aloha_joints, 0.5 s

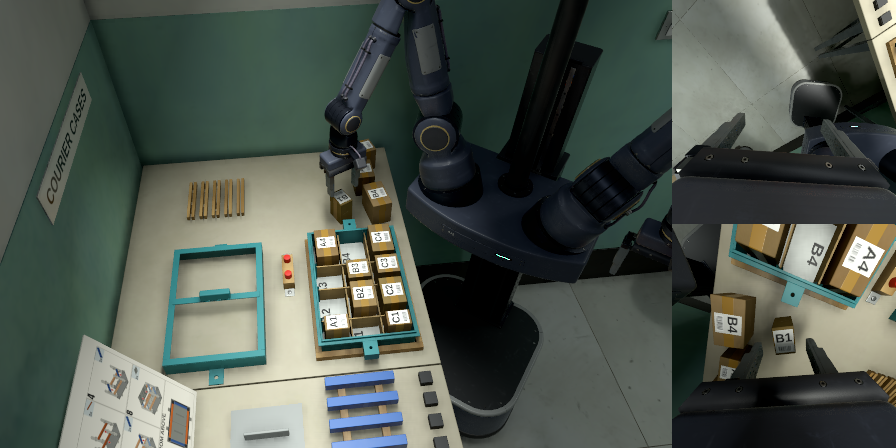R joints 71 -1 28 137 -27 33 -87, 217 -373 122, 0 0 -100, 91 -42 0, 62. L joints -17 -14 -21 113 -26 80 1, 288 333 311, 0 0 -100, 0 -100 0, 110. Torso joints 577. Base. Camera 1108 196 1135, -56 -37 -74, -55 84 0
[-0.302, -0.250, -0.373, 1.970, -0.447, 1.401, 0.015, 1.00, 1.234, -0.015, 0.490, 2.391, -0.464, 0.571, -1.513, 0.56, 0.577, 0.000, 0.000, 0.000]

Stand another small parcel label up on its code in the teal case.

[-0.302, -0.250, -0.372, 1.971, -0.447, 1.401, 0.016, 1.00, 1.246, 0.037, 0.467, 2.391, -0.535, 0.529, -1.502, 0.56, 0.577, 0.000, 0.000, 0.000]
